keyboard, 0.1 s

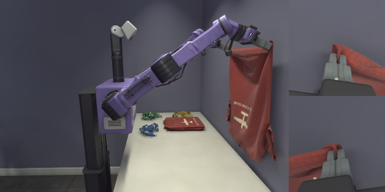R 526 -23 839, 91 41 -2, -2 0 -100, 4. L 535 -23 1261, 91 41 -2, -2 0 -100, 4. Base. Camera 1456, -1 21 98, 100 3 0

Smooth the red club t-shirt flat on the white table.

R> f1 x2 L> d1 f3 w1 x3
